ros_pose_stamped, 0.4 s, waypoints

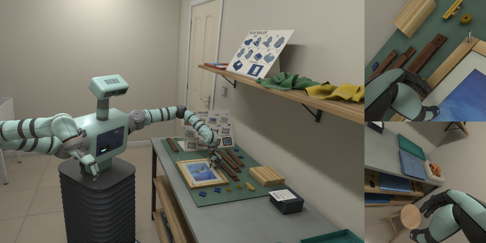R 408 -357 1153, 0 0 -100, 100 3 0, 33, tips 13 17 105, 20 62 105, 6 62 105. L 530 444 879, -22 -26 -94, -60 -73 34, 26, tips 13 -20 104, 20 -58 105, 6 -58 105. Base. Camera 1068 -812 1635, -50 80 -33, 84 54 5
right_pose: {position: {x: 0.4078, y: -0.3570, z: 1.1530}, orientation: {x: -0.696, y: -0.718, z: 0.000, w: 0.000}}
right_gripper: {position: 0.0328}
right_thumb: {thumb_x: 0.0128, thumb_y: 0.0165, thumb_z: 0.1046}
right_index: {index_x: 0.0201, index_y: 0.0621, index_z: 0.1050}
right_middle: {middle_x: 0.0056, middle_y: 0.0618, middle_z: 0.1051}
left_pose: {position: {x: 0.5296, y: 0.4438, z: 0.8794}, orientation: {x: 0.927, y: -0.333, z: -0.061, w: 0.162}}
left_gripper: {position: 0.0257}
left_thumb: {thumb_x: 0.0131, thumb_y: -0.0199, thumb_z: 0.1041}
left_index: {index_x: 0.0204, index_y: -0.0583, index_z: 0.1052}
left_middle: {middle_x: 0.0056, middle_y: -0.0580, middle_z: 0.1052}
base: {forward: 0.0000, left: 0.0000, turn_left: 0.000}

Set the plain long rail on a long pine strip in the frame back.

right_pose: {position: {x: 0.4079, y: -0.3571, z: 1.1531}, orientation: {x: -0.696, y: -0.718, z: 0.000, w: 0.000}}
right_gripper: {position: 0.0326}
right_thumb: {thumb_x: 0.0128, thumb_y: 0.0169, thumb_z: 0.1038}
right_middle: {middle_x: 0.0055, middle_y: 0.0613, middle_z: 0.1051}
left_pose: {position: {x: 0.5294, y: 0.4437, z: 0.9017}, orientation: {x: 0.927, y: -0.333, z: -0.061, w: 0.163}}
left_thumb: {thumb_x: 0.0131, thumb_y: -0.0200, thumb_z: 0.1041}
left_index: {index_x: 0.0205, index_y: -0.0582, index_z: 0.1050}
left_middle: {middle_x: 0.0056, middle_y: -0.0590, middle_z: 0.1052}
base: {forward: 0.0000, left: -0.0001, turn_left: 0.000}
